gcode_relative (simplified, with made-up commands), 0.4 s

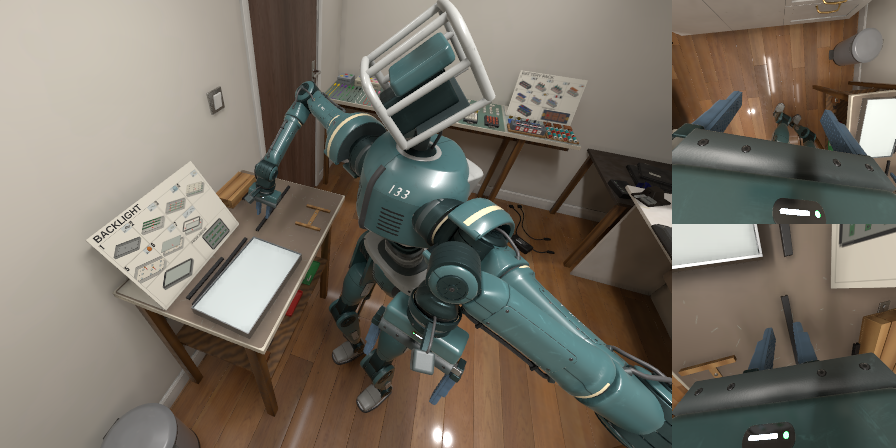R 280 -460 77, 13 -12 -98, 68 -71 18, 26. L 302 330 386, 22 10 -97, 38 -92 0, 110. Base. Camera 512 431 884, -39 -61 -69, -87 49 5

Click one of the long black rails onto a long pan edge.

T1 G91 G1 X-64.8 Y-82.7 Z-8.5 A6.4 B6.1 C-0.2 S26.4
